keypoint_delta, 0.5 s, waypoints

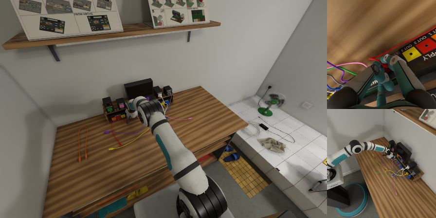R -280 826 794, -20 89 40, -38 -45 81, 38, tips 0 28 100, 9 -3 147, 16 21 147, -16 21 147, -8 -3 146. Base. Camera 866, 0 68 73, 100 0 0

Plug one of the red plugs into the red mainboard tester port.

R500500501497498506500501499t500500500i488504492m500499500r500499500l512502493 B500501500
